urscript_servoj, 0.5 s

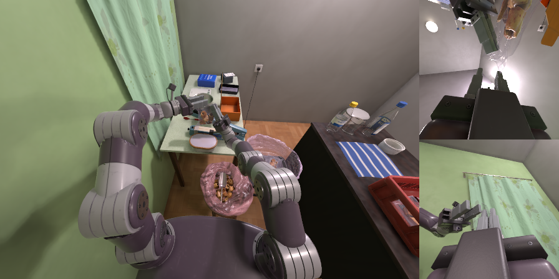R joints -14 58 54 17 -24 -101 44, 620 38 1085, 31 49 82, 91 -40 -10, 6. L joints 12 10 42 73 -79 -71 -127, 592 87 1137, 55 -83 -4, 83 55 0, 30. Torso joints 629. Base. Head 5 48. Camera 22 7 1504, 66 6 -75, 9 -100 0
servoj([-0.2358, 1.0144, 0.9364, 0.2887, -0.4253, -1.7559, 0.7702]) # right
rq_move(238) # right
servoj([0.2030, 0.1760, 0.7386, 1.2781, -1.3775, -1.2379, -2.2168]) # left
rq_move(173) # left
set_torso([0.629])
set_base([0.000, 0.000, 0.0000])
set_head([0.0867, 0.8380])

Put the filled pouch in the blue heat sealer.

servoj([-0.2301, 0.9861, 0.9572, 0.2998, -0.4394, -1.7506, 0.7579]) # right
servoj([0.3037, 0.1692, 0.7778, 1.2995, -1.3616, -1.3884, -2.2666]) # left
rq_move(162) # left
